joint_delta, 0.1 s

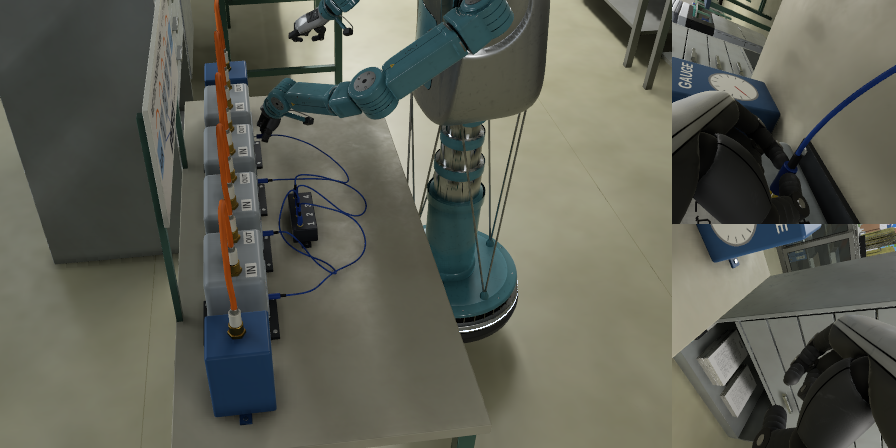R joints 38 65 -62 132 9 -94 51, 402 -360 171, 0 -54 -84, 100 1 0, 13, tips 18 27 106, 17 67 107, 6 44 74. L joints 62 10 -81 57 75 -32 -57, 567 -18 55, 40 2 -92, -3 100 1, 1, tips 18 -35 107, 19 -57 108, 7 -45 63. Torso joints 340. Base. Camera 591 1782 1204, -10 -77 -63, -99 13 -1

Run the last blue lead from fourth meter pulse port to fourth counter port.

R500499500499500500500499t500500500i500500500m500500500 L498513484527437537549499t502485492i503514490m500500500 B500500500
